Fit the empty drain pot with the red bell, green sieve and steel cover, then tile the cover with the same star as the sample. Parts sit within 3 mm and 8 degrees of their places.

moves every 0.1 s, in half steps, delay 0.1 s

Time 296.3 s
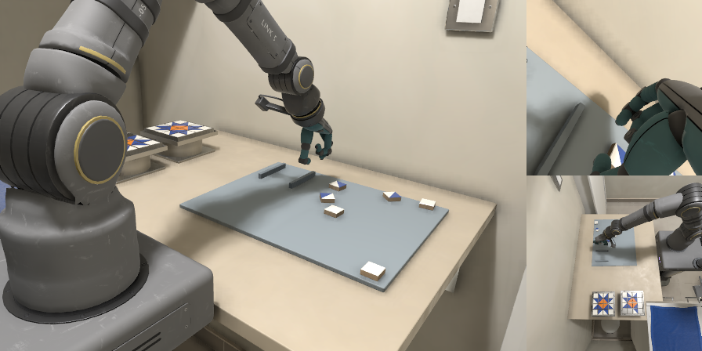C522 R527573455500600499571501571021t514516591i514563591m505536562e466482387

R550528485502502499500
R527520493
hold
hold
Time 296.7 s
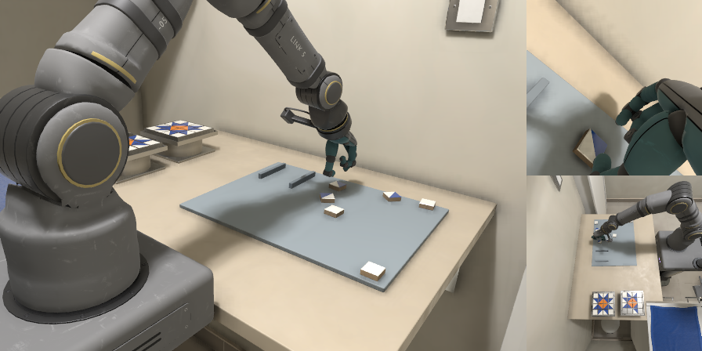C522 R538577452500600500571500570021t514516591i514563591m505536562e475485387

hold
R499500498
hold
R500504500
R500512500
R500522500
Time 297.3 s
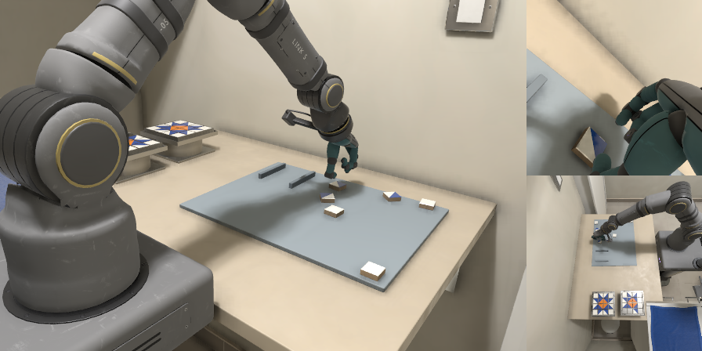C522 R538578452500600500572500570021t514516591i514563591m505536562e475486387

R499530498
R499530498
R500526500
R500518500
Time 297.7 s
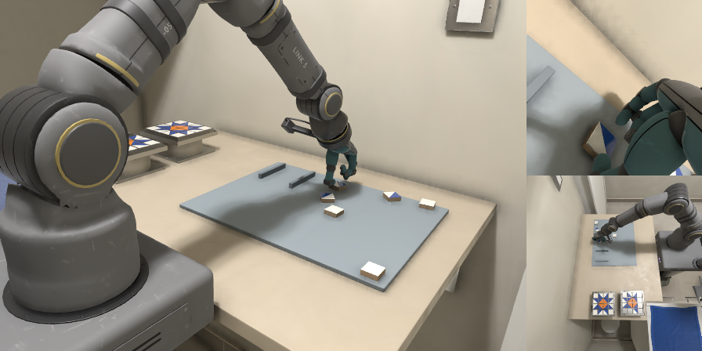C522 R538582452500600500572500570021t514516591i514563591m505536562e477488388

hold
hold
hold
Rt501505500i501495500
Ri501489501
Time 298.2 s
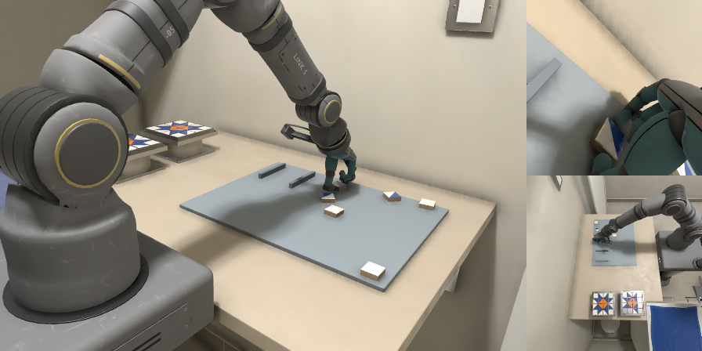C522 R538585452500600500572500570021t514516591i514563591m505536562e477489389

hold
Ri500495500
Rt499499500i500499499
Rt500501499i501497498m500500499
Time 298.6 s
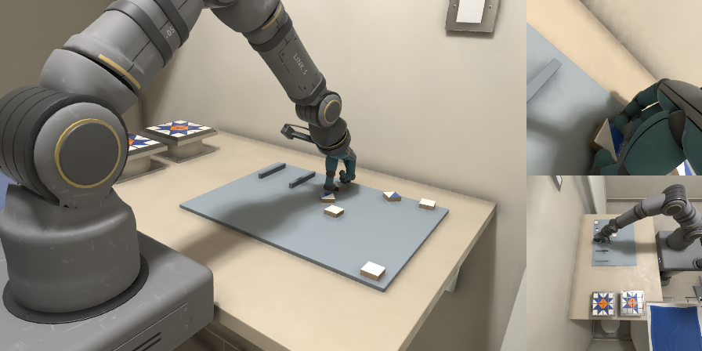C522 R538585452500600500572500570014t514520591i514555593m505536562e477489388

Rt500504498i501495497m500500497
Rt500506498i501495497
Rt500507498i501493498m500500497
Rm500500497
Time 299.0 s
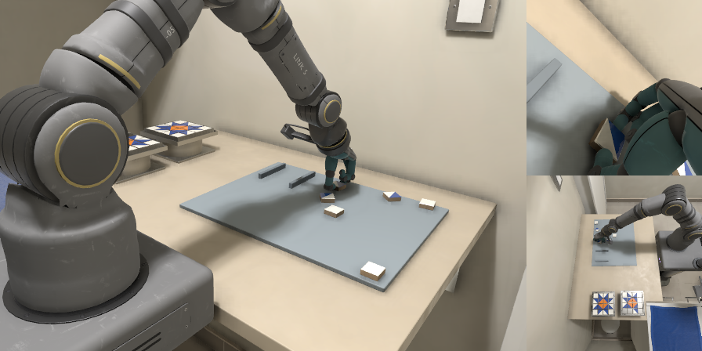C522 R538585452500600500572500570013t514520591i515555591m505536560e477489388

hold
Ri501492497m500500497
hold
hold
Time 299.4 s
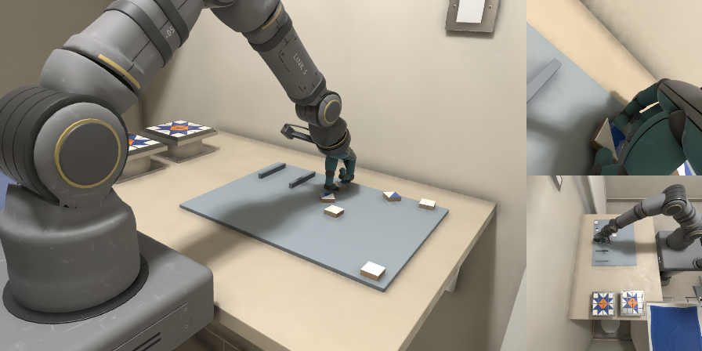C522 R538585452500600500572500570012t514521591i514555592m505536556e477489388

Rm500500498
hold
R500500500
hold
Rm500501499
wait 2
R500488500
R496474500
R480458504
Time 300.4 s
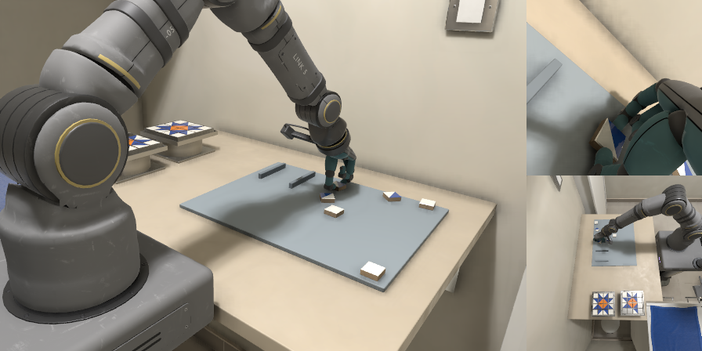C522 R538584452500600500572500570013t514521591i514555592m505537553e477488388

R456450510
R427448518498498501500
R403452523
R386460528498496501500
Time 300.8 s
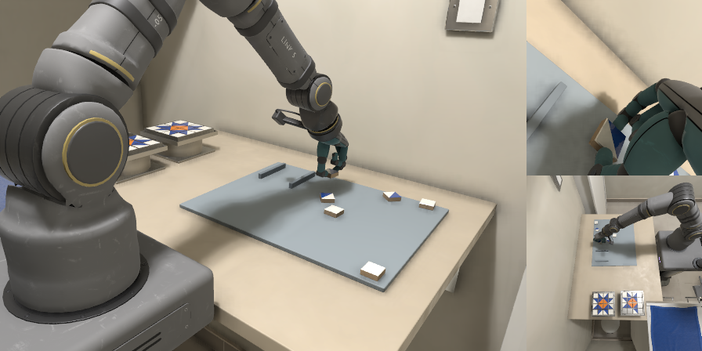C522 R531577453500600500571500570013t514521591i514555592m505537553e470484388

R378466530500496500500
R374472531500496500500
R372476530500496500500
R370480531
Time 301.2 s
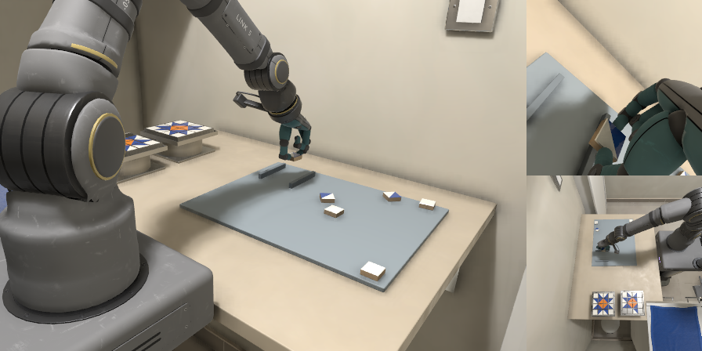C522 R512571459500600500570500572013t514521591i514555592m505537553e455479388

R371482533500496500500
R371482533500496500500
R371486533500496500500
R371486533500496500500
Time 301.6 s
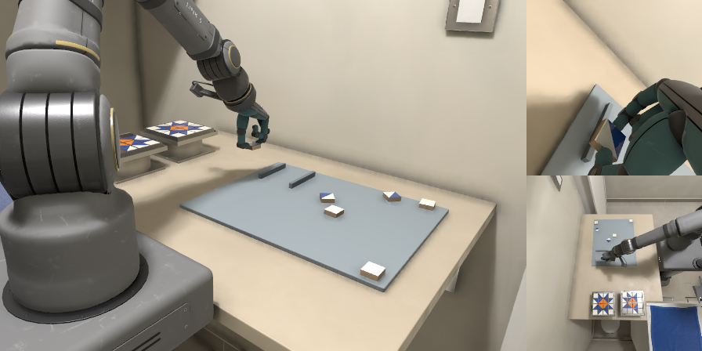C522 R487567465500600500568500573013t514521591i514555592m505537553e437478386

R371488533500494500500
R370490531e428518489
R370492531499496503500e432522492
R370494531501496502500
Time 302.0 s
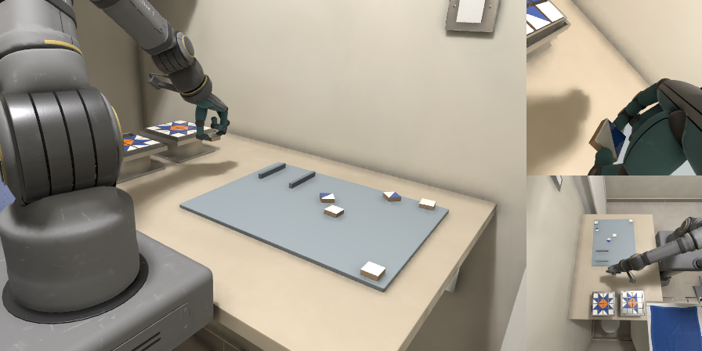C522 R468566470501600500566500575013t514521591i514555592m505537553e427480385

R372494532501496502500
R372496532500496500500
R372496532500496500500
R372500532500496500500
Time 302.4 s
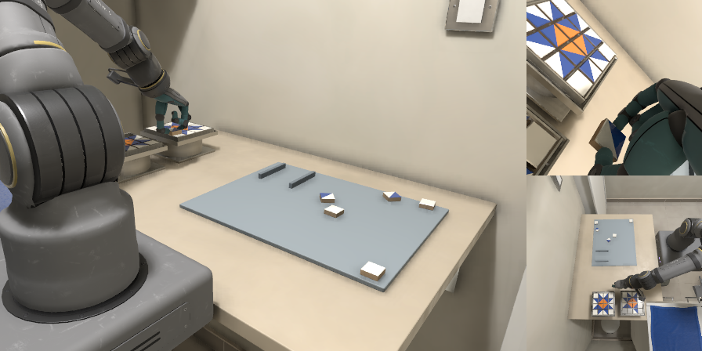C522 R443565477500600500565500576013t514521591i514555592m505537553e415486384

R374502531501496502500
R385506527501496502500
R401508522
R425510518500496500500
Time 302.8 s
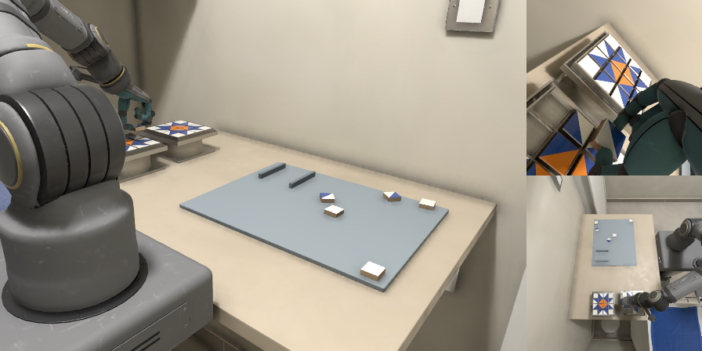C522 R422565482500600500563500578013t514521591i514555592m505537553e408493386

R449512513
R473510507
hold
hold
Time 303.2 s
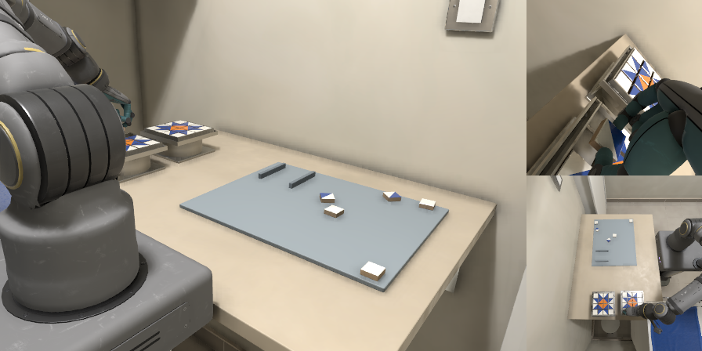C522 R413567484500600500562500579013t514521591i514555592m505537553e406496387

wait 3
R504498500
hold
R504498500
hold
hold
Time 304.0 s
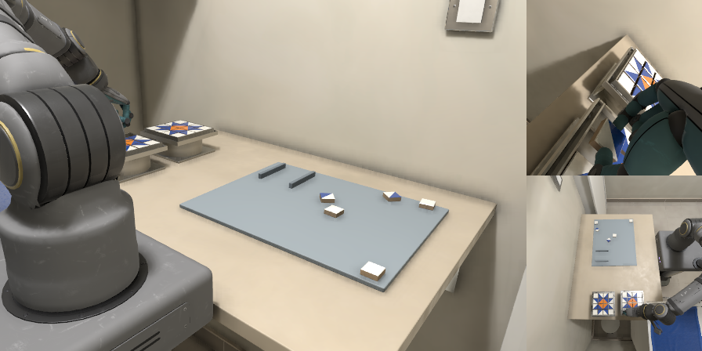C522 R413567485500600500562500579013t514521591i514555592m505537553e406497387

R504504500
R504510500
R504516500
R502518499
R502516499
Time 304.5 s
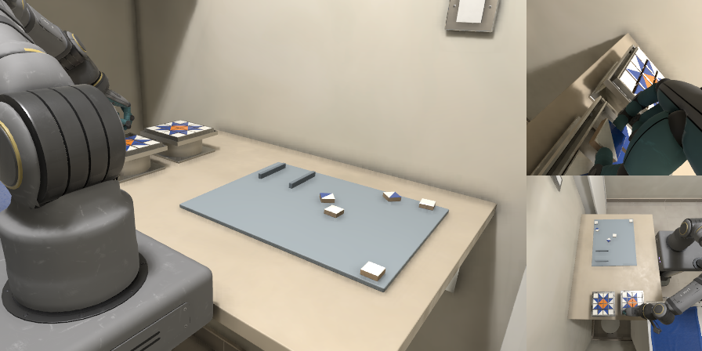C522 R414569485500600500562500579013t514521591i514555592m505537553e406497388

R502512499t500504498i501494497
Rt500501499i500498499
Rt500499500i500501500
Rt500498500i500501500
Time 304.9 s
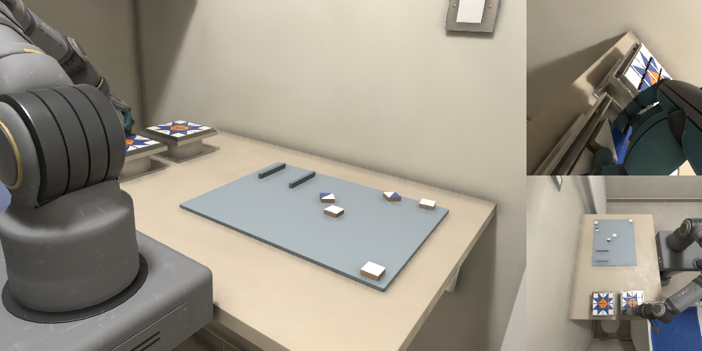C522 R414571485500600500562500579013t514521591i514556592m505537553e406498388

Rt500497500i500502500
Rt500497500i500502500
Rt499495500i499506500m500500501
Rt499498500i499505499m500499505
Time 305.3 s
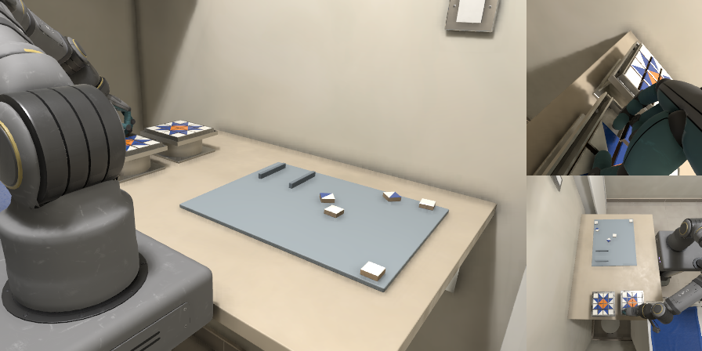C522 R414571485500600500562500579017t514518591i514558593m505537553e406498388

Ri500503499m500500505
Rm500500505
Rt500501500m500500505
hold
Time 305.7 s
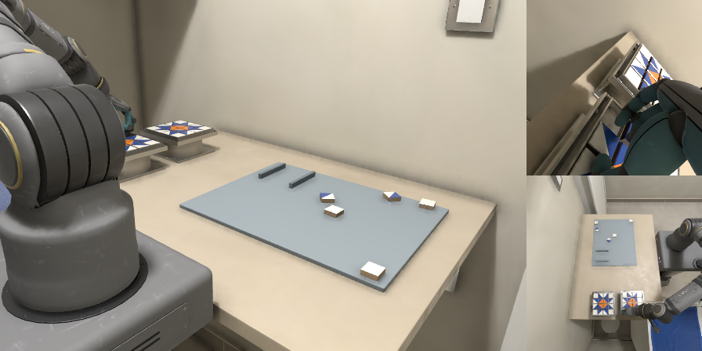C522 R414571485500600500562500579021t513516591i514562592m505537559e406498388

Rm500500503
hold
hold
R507490497
R516482496t500499500i499501500
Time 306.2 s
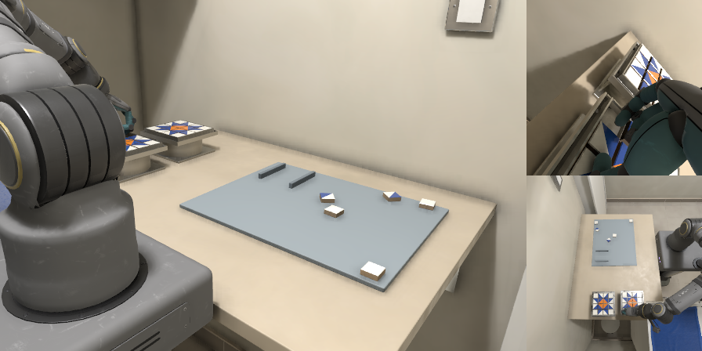C522 R414571485500600500562500579020t513517591i514562592m505537562e406498388

R539478490
R567482483500502500500i500501500
R595486473
R613490465
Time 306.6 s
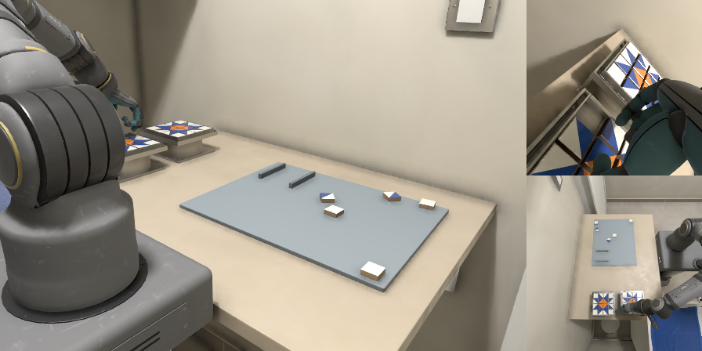C522 R421568483500600500562500578021t513516591i514563592m505537562e407495387

R626494458
R631496456500502500500
R632498453
R629498450
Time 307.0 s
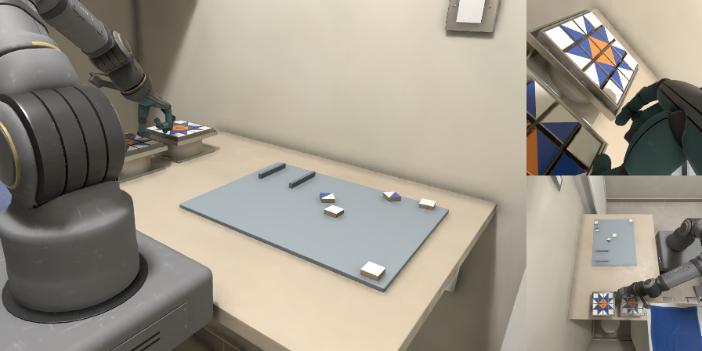C522 R441567476500600500563500578021t513516591i514563592m505537562e414486384

R628500448498502501500
R629502446
R627502442500504500500
R625502441
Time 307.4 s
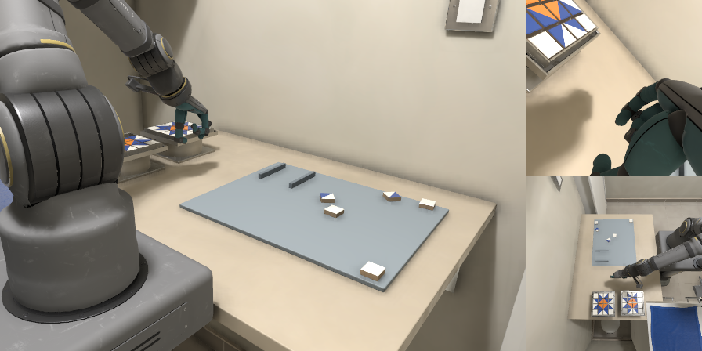C522 R463567467500600500563500577021t513516591i514563592m505537562e425479382

R623504437
R623506435
R622506434500502500500
R621506432
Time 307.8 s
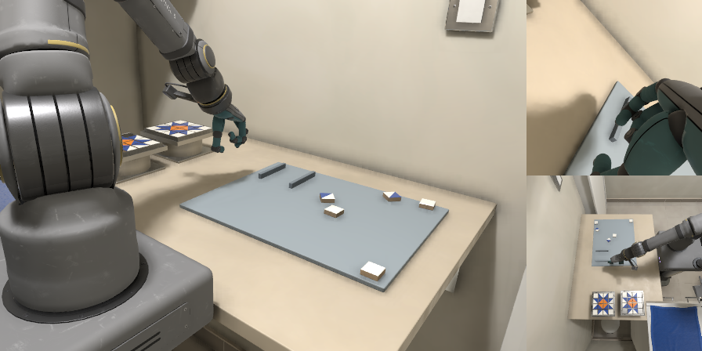C522 R486568455500600500564500576021t513516591i514563592m505537562e440473379

R618508429
R617510427500502500500
R618512424
R616512421500504500500
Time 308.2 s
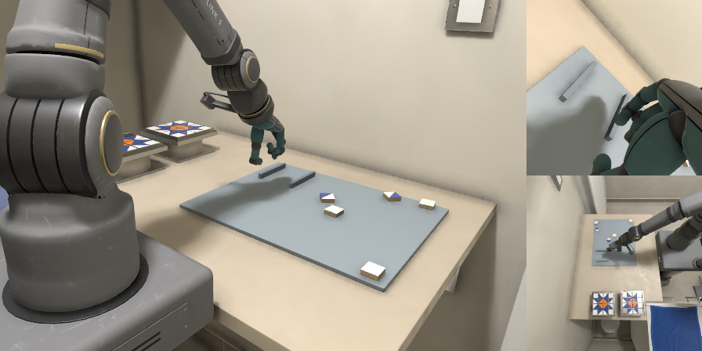C522 R502570444500600500565500576021t513516591i514563592m505537562e451471375

R614514420e581502461
R607516420e578508458
R597520427500502500500e575512457
R585524434e572516454
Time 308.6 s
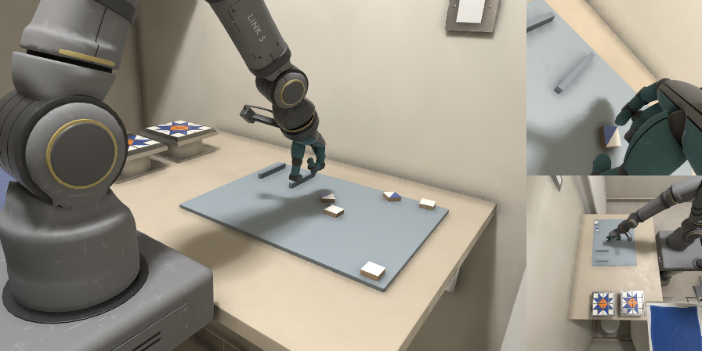C522 R520573431499600500566500575021t513516591i514563592m505537562e465472369

R563526448e562516461
R543526462e549516473
R524518479e531510485
Re515506494
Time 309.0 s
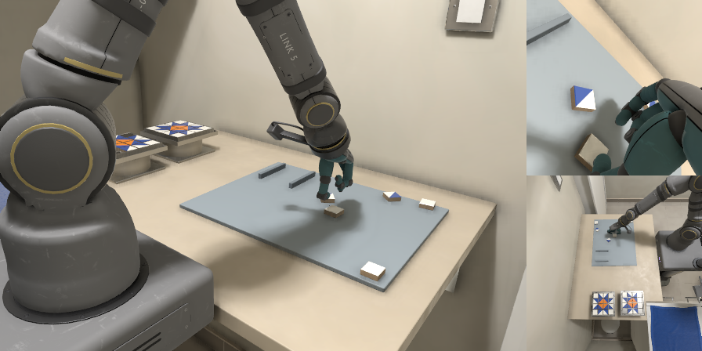C522 R530577422499600500566500575021t513516591i514563592m505537562e475474362

R506504498
hold
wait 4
R497500499
hold
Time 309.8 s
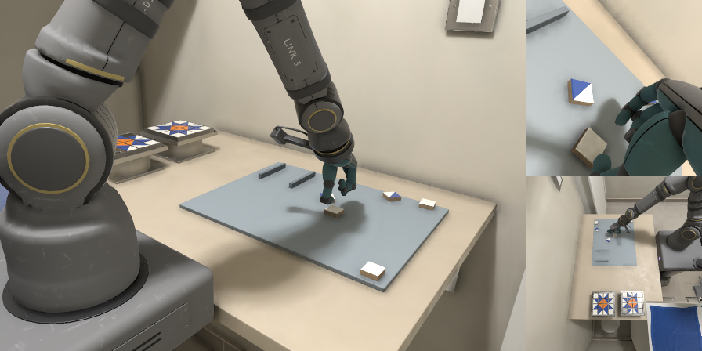C522 R531578422500600500566500575021t513516591i514563592m505537562e477475361

hold
hold
R501510502
R501518502
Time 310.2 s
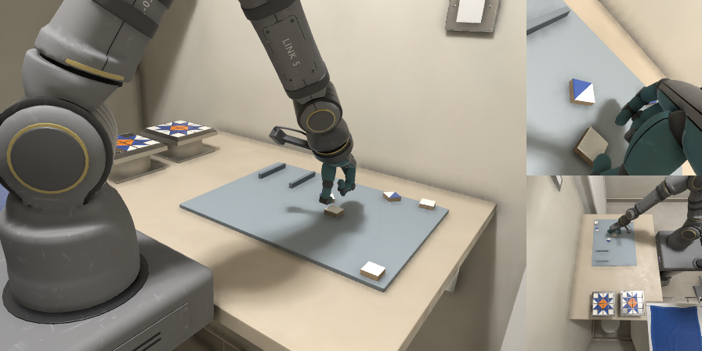C522 R531578421500600500566500575021t513516591i514563592m505537562e477475361

R503528501
R502532499
R500530500
R500522500
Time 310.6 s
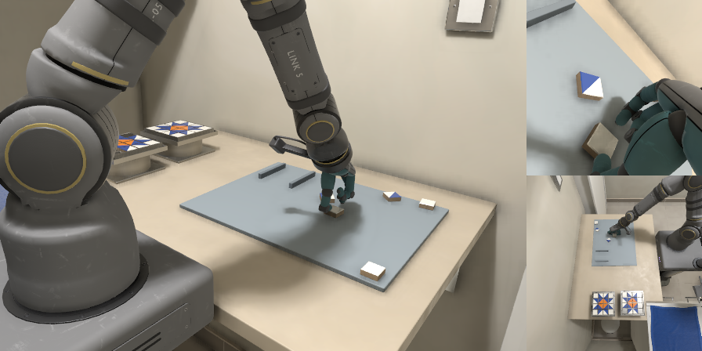C522 R531582422500600500566500575021t513516591i514563592m505537562e481477361

R500512500
hold
hold
Rt501503500i500497500
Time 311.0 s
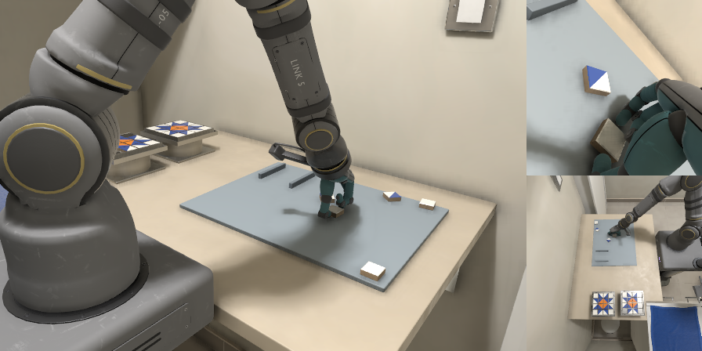C522 R531585422500600500566500575021t513516591i514563592m505537562e483478361

Rt501506500i501492500
Ri501490500
Ri500495500
Rt500499500i500499500
Rt499499499i500498499
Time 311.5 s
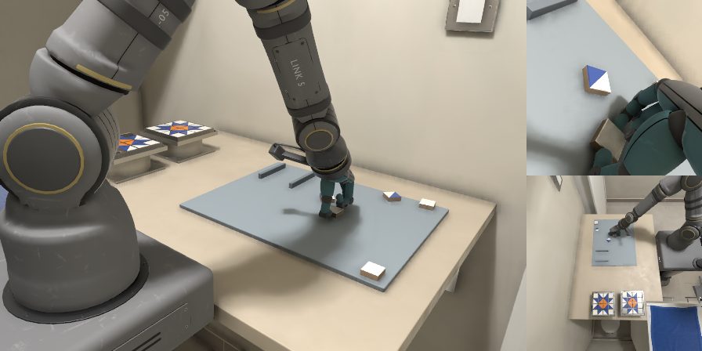C522 R531585422500600500566500575014t514520591i514556592m505537562e483478361

Rt500502498i501495498m500500498
Rt500505498i501494497m500500497
hold
Rt500506498i501493497m500500497
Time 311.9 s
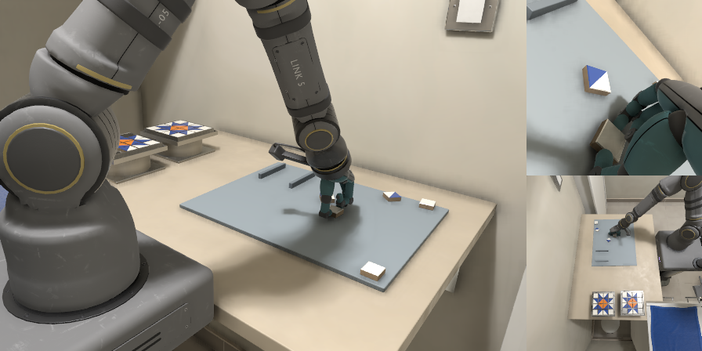C522 R531585422500600500566500575013t514520590i515555591m505537561e483478361

Ri501493498m500500497
hold
Rm500500497
hold
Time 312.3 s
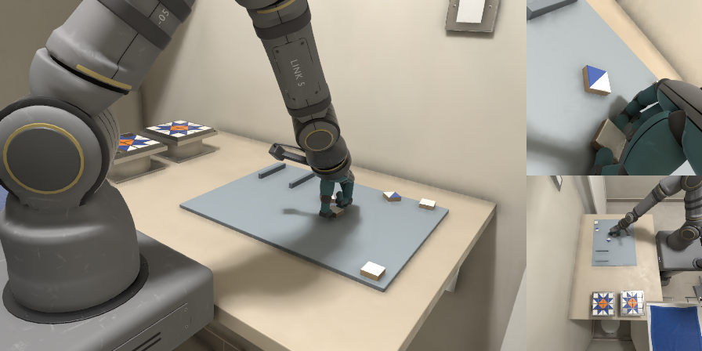C522 R531585422500600500566500575012t514521591i514555592m505537557e483478361

hold
R500486500m500500498
R497472503
R482456519
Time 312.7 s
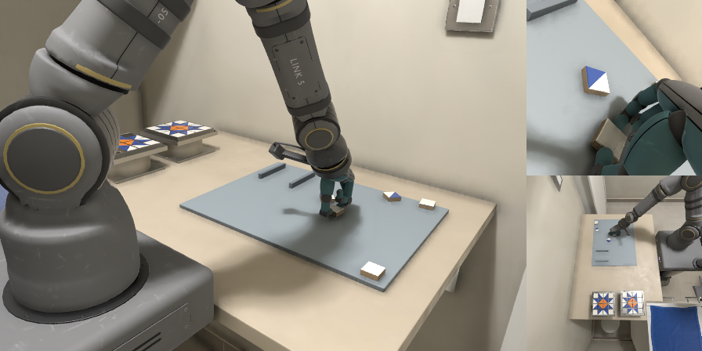C522 R531584422500600500566500575012t514521591i514556592m505537554e483478361

R461450536i501492496m500501499
R438450554
R421456566
R408462571500498500500
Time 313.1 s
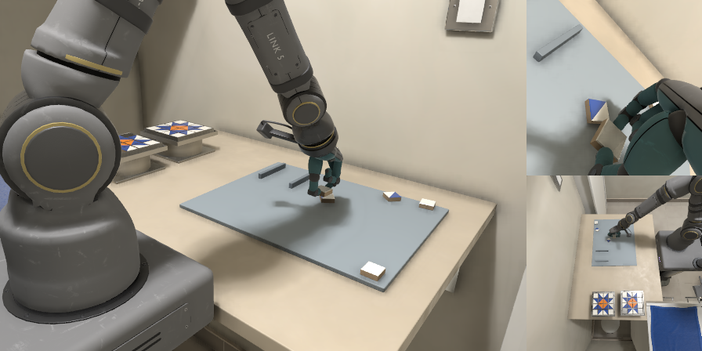C522 R524576428500600500566500575013t514521591i514555592m505538553e473474365

R403468573e404490545
R397472574e407496537
R390476573499498498500
R382478571
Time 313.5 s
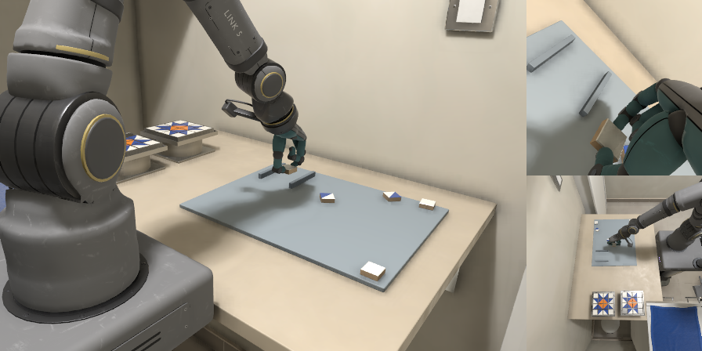C522 R506570442500600500566500575013t514521591i514555592m505538553e453472375

R375478570500498500500
R373480569500498500500
R370482563
R369486560500498500500
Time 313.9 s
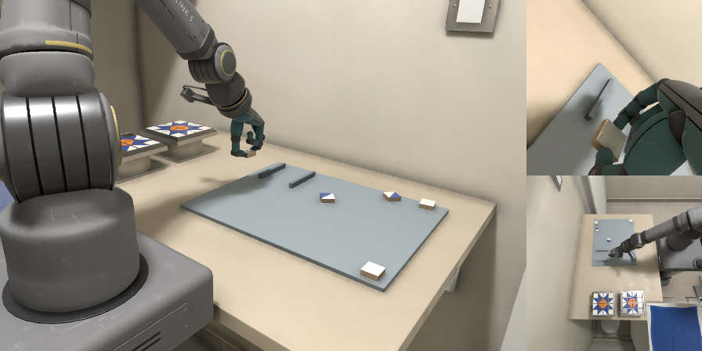C522 R487568452500600499565501576013t514521591i514555592m505538553e440473378

R365488555
R364490549500496500500
R363492545
R363492540
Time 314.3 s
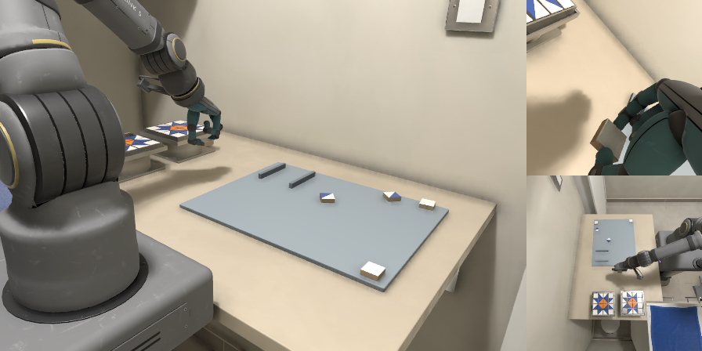C522 R465566461500600499564501577013t514521591i514555592m505538553e424477379

R361494537501498502500
R361496530
R361498526
R360500524500498500500
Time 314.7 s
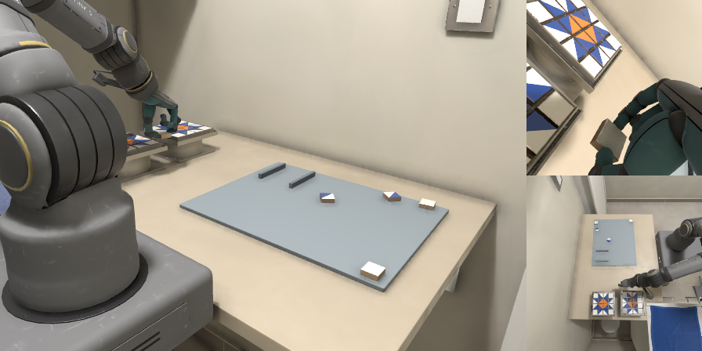C522 R441565468500600499563500577013t514521591i514555592m505538553e412484377

R361502520
R366502517500496500500
R379506512
R397508509
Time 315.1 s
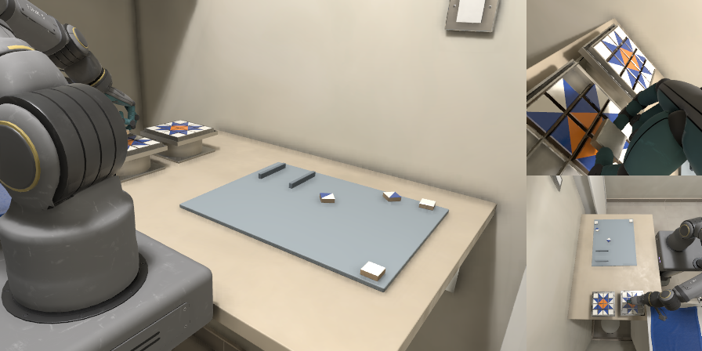C522 R418565472500600499562500578013t514521591i514555592m505538553e402491376

R424512504
R451512503
R477508501
hold
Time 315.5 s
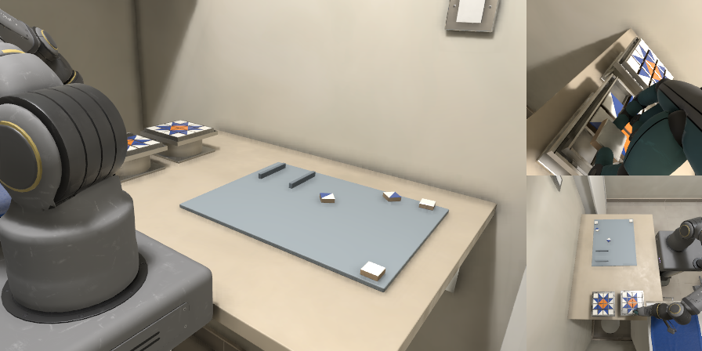C522 R405567473500600499562500578013t514521591i514555592m505538553e398497376

R500500500
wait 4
R504498500
hold
hold
R503504501
R503510501
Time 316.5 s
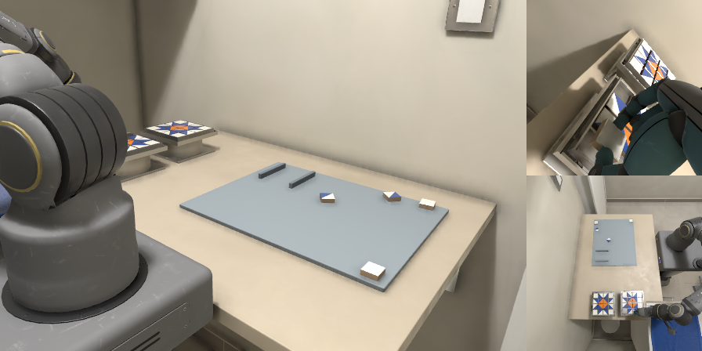C522 R404567473500600499562500579013t514521591i514555592m505538553e398497376

R503516501
R502516499500502500500
R504514498
R502510499t500503499i501494498
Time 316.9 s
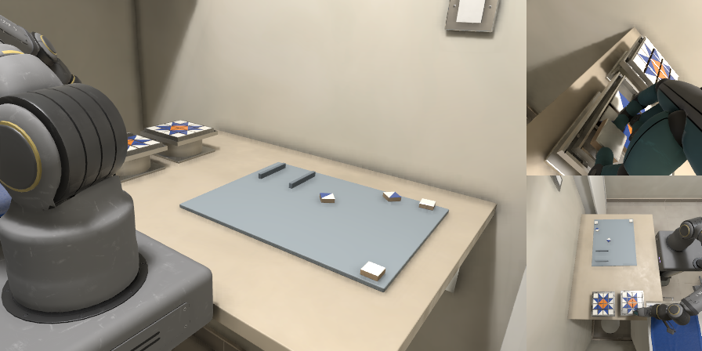C522 R404569473500600499562500578013t514521591i514555592m505538553e397498376

R503506501t500501499i500498499
Rt500499500i500501500
Rt500498500
Rt500497500i500502500
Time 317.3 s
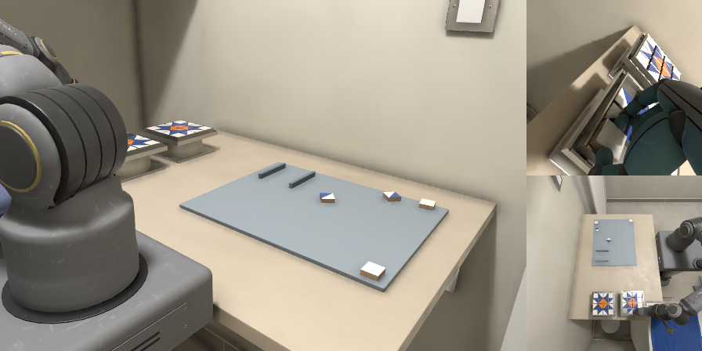C522 R404571473500600499563500578014t514521591i514557592m505538553e397499377

Rt500497500i500502500
Rt499496500i499504500
Rt499498500
hold
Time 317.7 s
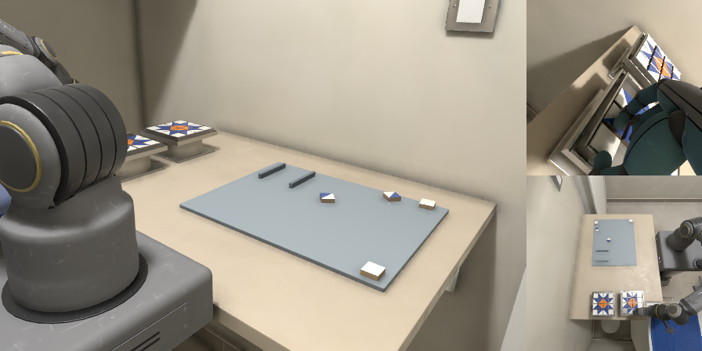C522 R404571473500600500563500578018t514518591i514559592m505538553e397499377

hold
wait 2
R508490499i500501499
R518482497t500499500i499503499m500499502
R542476491500504500500i500502500m500499505
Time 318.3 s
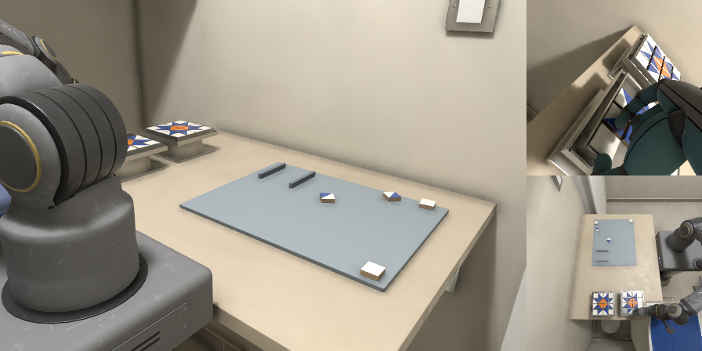C522 R404571473500600500563500578021t513516591i514561592m505538553e397499377

R570480486500508500500i500501500m500498506
R598484480500514500500m500499506
R621490477500516500500m500500505
R633492475500518500500e525470498
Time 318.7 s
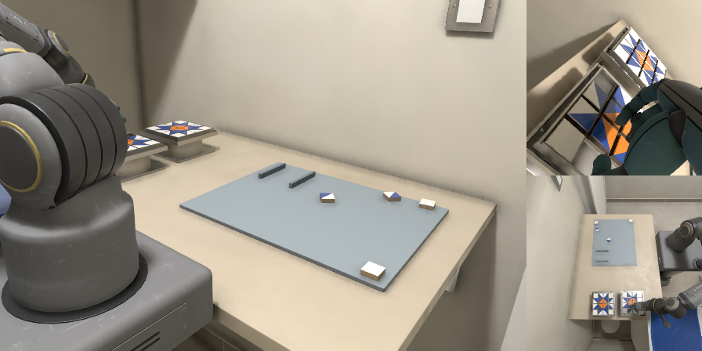C522 R414567471500600500566500576021t513516591i514563592m505536559e399494375

R638494472500518500500e528472504
R640496471500518500500e530474509
R641498473500518500500
R641500473500518500500
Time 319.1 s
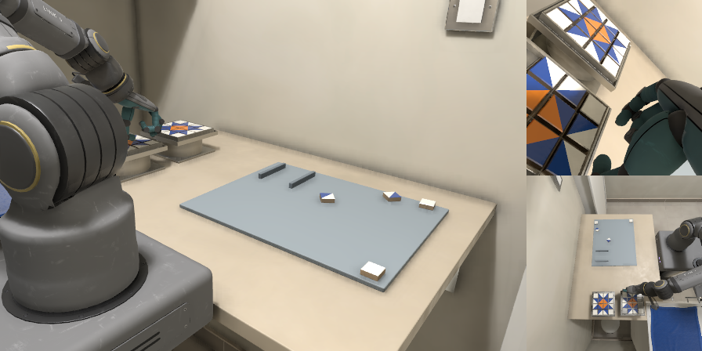C522 R439566466500600500574500567022t513515591i514563592m505536562e406488376

R641500473500518500500
R638502472500518500500
R638502472500518500500
R638502472500518500500
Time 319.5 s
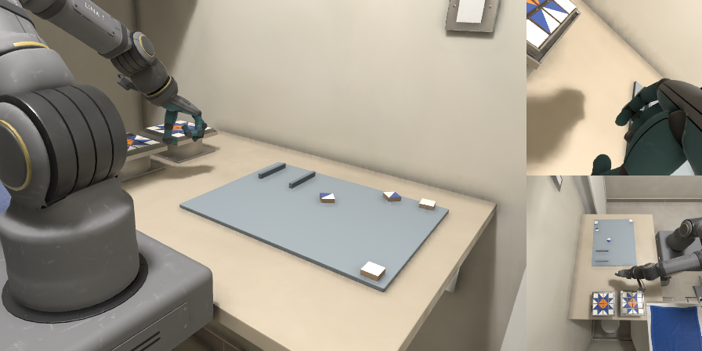C522 R460566462500600500580500560022t513515591i514563592m505536562e412485379

R641504473499518498500
R641504473499518498500
R640506471499518498500
R638506472500518500500
